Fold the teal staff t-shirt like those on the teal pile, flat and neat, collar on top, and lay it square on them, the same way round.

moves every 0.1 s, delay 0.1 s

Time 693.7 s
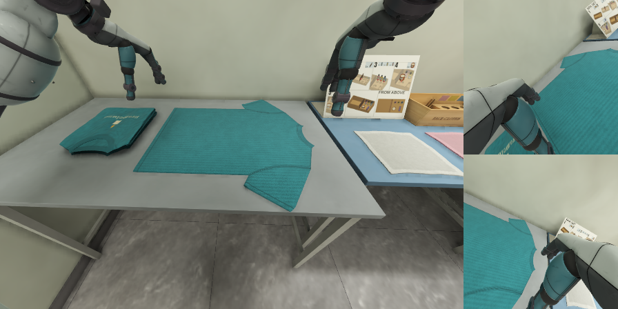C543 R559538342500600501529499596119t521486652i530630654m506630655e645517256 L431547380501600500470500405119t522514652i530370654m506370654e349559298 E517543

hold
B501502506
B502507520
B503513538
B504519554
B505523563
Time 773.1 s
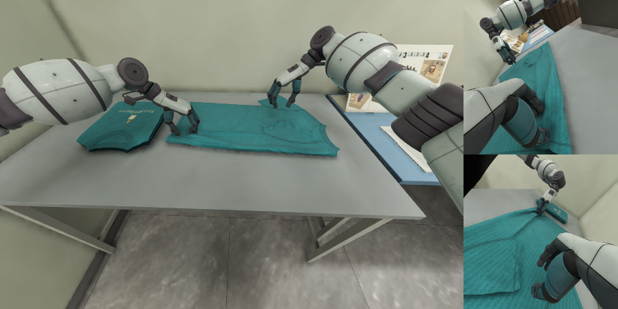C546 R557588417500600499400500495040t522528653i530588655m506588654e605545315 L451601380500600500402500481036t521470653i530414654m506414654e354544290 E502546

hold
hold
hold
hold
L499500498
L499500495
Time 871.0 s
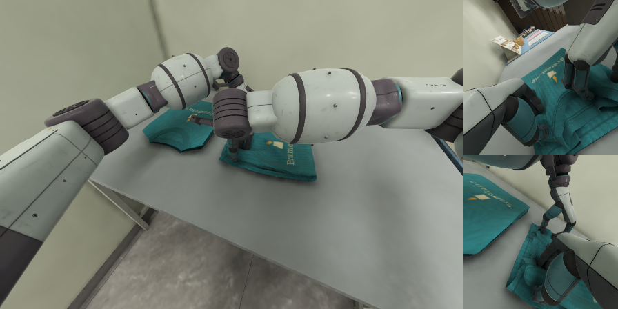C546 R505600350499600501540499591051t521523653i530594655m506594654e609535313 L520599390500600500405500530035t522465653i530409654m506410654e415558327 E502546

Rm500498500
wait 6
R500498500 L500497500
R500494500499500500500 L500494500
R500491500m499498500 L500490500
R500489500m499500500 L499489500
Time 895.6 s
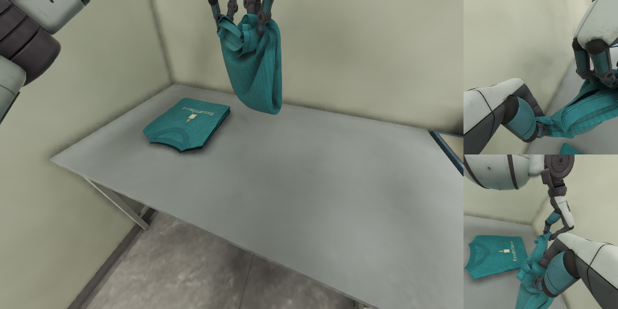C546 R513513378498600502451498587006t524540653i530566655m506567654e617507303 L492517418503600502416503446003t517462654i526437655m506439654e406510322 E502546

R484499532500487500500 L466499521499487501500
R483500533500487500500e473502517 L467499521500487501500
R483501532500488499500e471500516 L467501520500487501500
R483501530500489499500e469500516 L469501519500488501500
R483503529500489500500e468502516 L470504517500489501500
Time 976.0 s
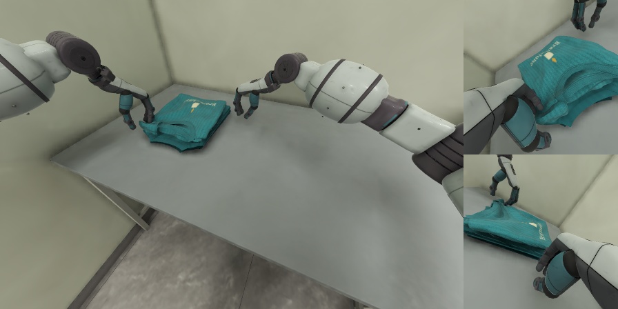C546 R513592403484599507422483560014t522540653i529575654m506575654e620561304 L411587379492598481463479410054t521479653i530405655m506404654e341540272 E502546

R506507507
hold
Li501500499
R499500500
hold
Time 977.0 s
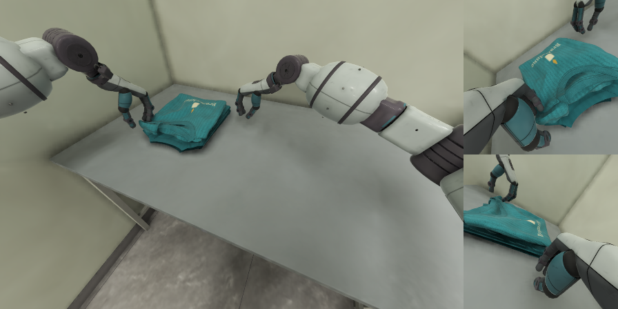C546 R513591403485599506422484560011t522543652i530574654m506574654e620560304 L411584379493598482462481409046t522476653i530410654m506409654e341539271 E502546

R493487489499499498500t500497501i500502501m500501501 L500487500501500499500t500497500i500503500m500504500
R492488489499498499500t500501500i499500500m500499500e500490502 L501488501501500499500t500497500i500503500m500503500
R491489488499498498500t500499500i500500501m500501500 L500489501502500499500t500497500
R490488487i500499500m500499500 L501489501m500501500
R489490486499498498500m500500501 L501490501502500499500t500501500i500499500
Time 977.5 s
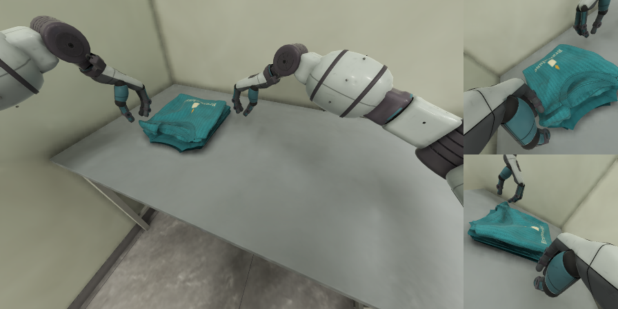C546 R509585397488599505420488558012t521542653i530575655m506574654e620556305 L412579380494599485462484409038t522472653i530413654m506414654e341538270 E502546

R490490486499498498500m500499500 L501490501t500499500i500500501e500494500
R488491484499498498500m500500499 L502492502501500500500t500493499i500504499m500502499
R487491483499498498500m500500499 L505492505501500500500t500501500i500499500m500499500
R485491481499497499500m500501500 L512493511t500501500i500499500
R484491479499497499500 L519493518t500502501i500499501m500499501
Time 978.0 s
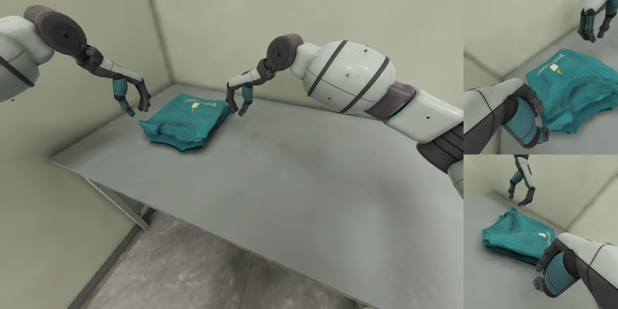C546 R503580388491600503417491555012t521541653i530574654m506574654e619553306 L414574382495599487462486409037t522471653i530413654m506414654e342536273 E502546

R481492477499497499500e497492503 L527494526
R480492476500497498500 L532494531
R478493475500497498500 L537494535
R478494475499497499500 L539495536e533495541
R479495477499497499500 L539496536e532494536
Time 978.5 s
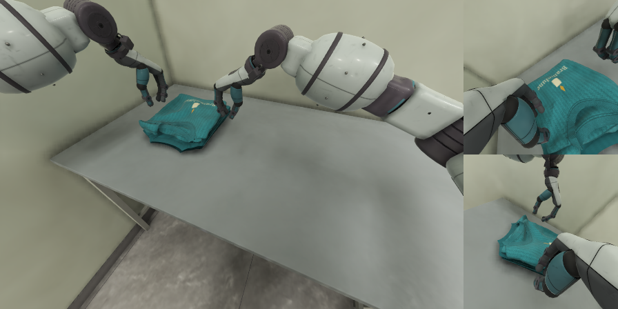C546 R494577377494600503415493552012t521541653i530574654m506574654e617550308 L429571396495599486462485409036t522471653i530414655m506414655e352535287 E502546

R479496479499496499500 L537497534e533495534
R478498481499496498500 L536499531e532497530
R478500483 L535501530
R477501485499498499500 L535504530
R477501486499498499500 L537505530
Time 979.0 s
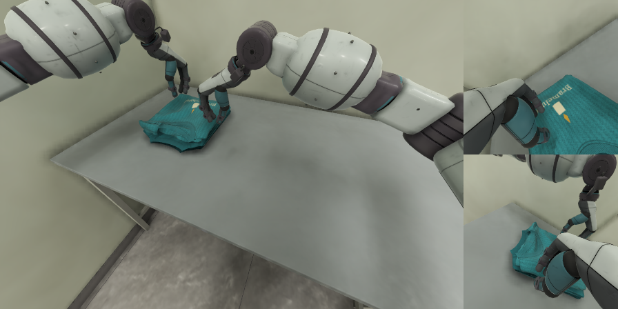C546 R482576366496600501412496547012t521541653i530574654m506574654e610548312 L449571414495599486462485409036t522471653i530414655m506414655e373533308 E502546

R477501488500498498500 L537505529
R477501489500498498500e483495510 L535506527e536498523
R478501491499498499500e484495509 L531506524
R481501493499498499500 L526506520
R485501495500498499500 L519506515
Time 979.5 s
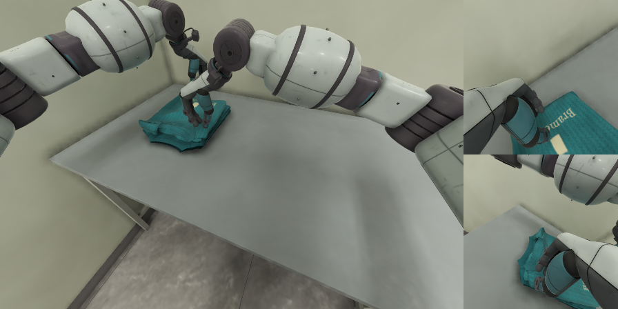C546 R471576361499600500410499544012t521541653i530574654m506574654e603546316 L465573426495599486462485409036t522470653i530414655m506414655e388532318 E502546

R488502496500498499500 L512507510
R491503498 L507507506
R493503499 L504506504
R494503500 L503506502
R495504500 L502506502
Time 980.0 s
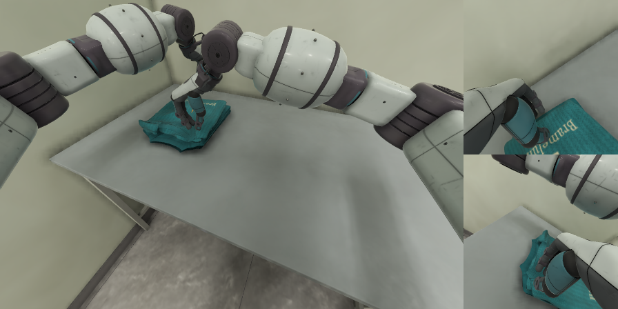C546 R466577360500600500409500542012t521541653i530574654m506574654e597546319 L471577430495599487462486409036t522470653i530414655m506414655e396534322 E502546

R496505500 L502507501
R496505500 L502507502
R497505500 L502507501
R497505500 L502507501
R498506500 L501507501
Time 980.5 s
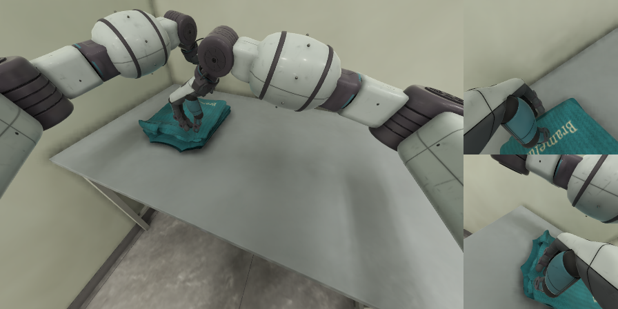C546 R464579360500600500409500542012t521541653i530574654m506574654e596548319 L472580431495599487462486409036t522470653i530414655m506414655e397536322 E502546

R498505500 L500507501
R500504500 L500506500
hold
hold
hold
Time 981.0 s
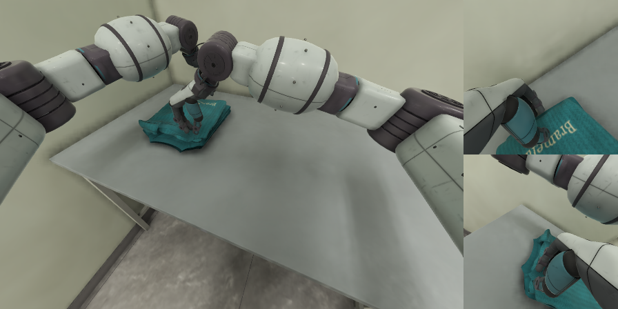C546 R464581360500600500409500542012t521541653i530574654m506574654e595549319 L472582431495599487462486409036t522470653i530414655m506414655e397537322 E502546

L500502501
L501505503
L502507504
L502508504
L501508503
L501509502501500500500e500501500
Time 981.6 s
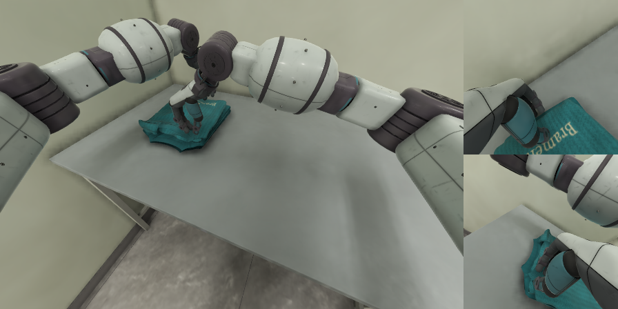C546 R464581360500600500409500542012t521541653i530574654m506574654e595549319 L472585432495599487462486409036t522470653i530414655m506414655e399539323 E502546

R499500500 L501509502
L500508501
L500508501
L500507500
L501506500
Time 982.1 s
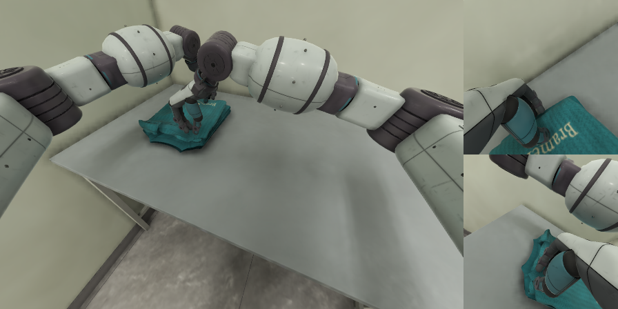C546 R463581360500600500409500542012t521541653i530574654m506574654e595549319 L473589433495599488462486409036t522471653i530414655m506414655e399540323 E502546

L500505500
hold
hold
Lt499500500
hold
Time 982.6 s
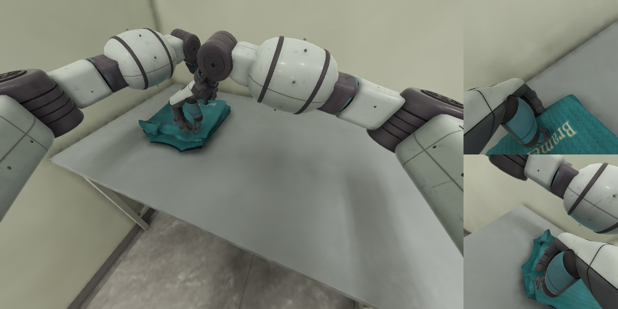C546 R463581360500600500409500542012t521541653i530574654m506574654e595549319 L473591433495599487462486409036t521471654i530414655m506414655e399541323 E502546

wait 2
Lt500498500i500502500m500501500
Lt500495500i500505500m500505500
L500500499t500494500i500506500m500506500
L499500498t500494500i500506500m500506500
L499501498t500494500i500506500m500506500
L499502498t500494500i500506500m500506500
Lt500494500i500506500m500506500
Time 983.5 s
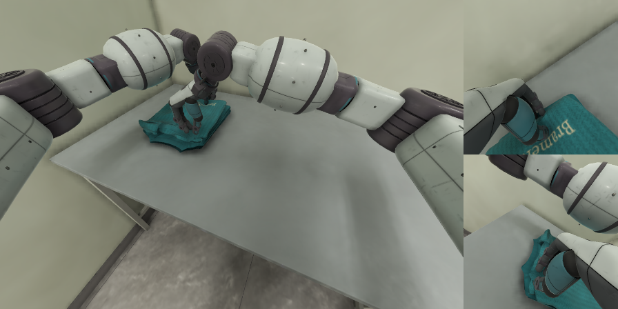C546 R463581360500600500409500542012t521541653i530574654m506574654e595549319 L473591432495599488462486409022t521464654i530423655m506422655e398541322 E502546

L499501498t500493499i500507499m500506499
Lt500492499i500507499m500507499
L499502498t501492499i500507499m500506499
L499502498m500505500
L499501498t501498500i500506500m500505500
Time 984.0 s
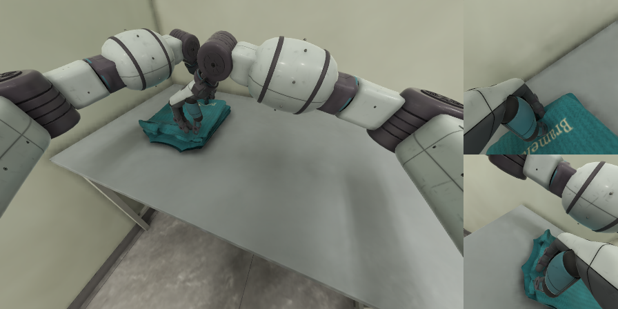C546 R463581360500600500409500542012t521541653i530574654m506574654e595549319 L472591431495599488462487409007t521458654i530430655m506431655e396541322 E502546

L499502498i500506500m500505500
L500502498i500507499m500506499
L500502498t500495498i500505498m500502499
Lt501487497i499508497m501503498
L499502499t502480494i499511495m501505497
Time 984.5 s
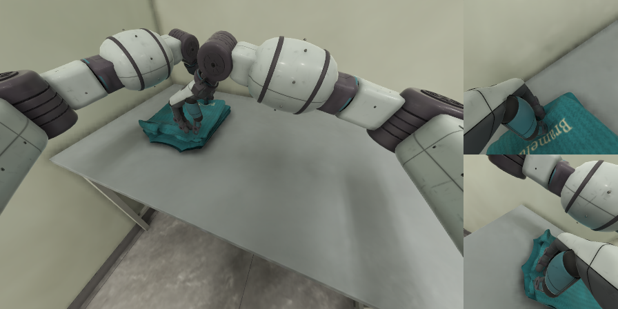C546 R463581360500600500409500542012t521541653i530574654m506574654e595549319 L472591431495599488462487409002t521458654i530435655m505436655e396541321 E502546

Lt502478493i499514495m501506497
hold
Li499513495
hold
hold
hold
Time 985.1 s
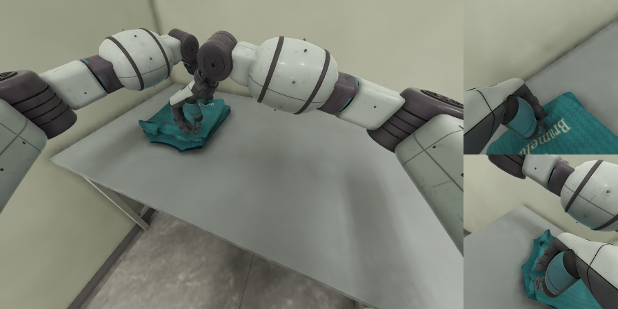C546 R463581360500600500409500542012t521541653i530574654m506574654e595549319 L472591430495599488462487409000t521457654i529436655m506436654e395541321 E502546

hold
L500500501
L500499501
L501499501
L501498501
L501497502
L501497503
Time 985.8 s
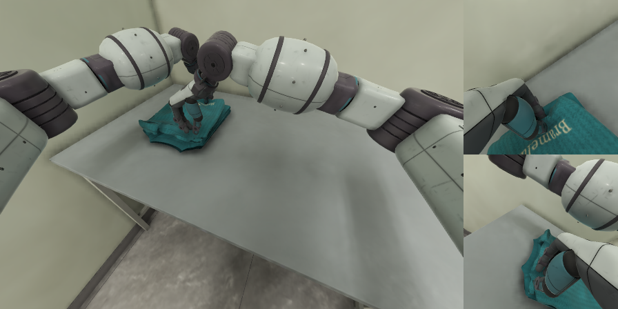C546 R463581360500600500409500542012t521541653i530574654m506574654e595549319 L472589431495599488462486409000t521456654i529437655m506436654e396540322 E502546

L501498504499500500500
L502498505
L502499506
L502499507
L503500508
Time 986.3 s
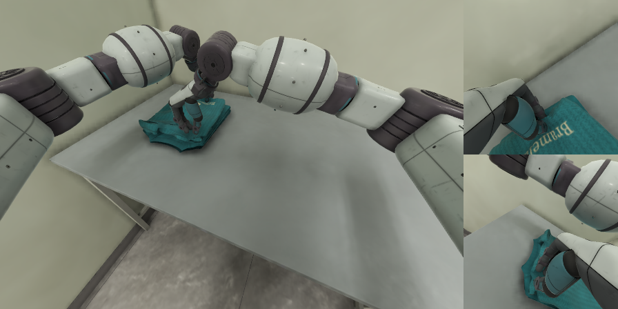C546 R463581360500600500409500542012t521541653i530574654m506574654e595549319 L473589433495599486462485409000t521456654i529437655m506436654e400540323 E502546

L504500509
L504500509
L503500510
L503500509
L504500508
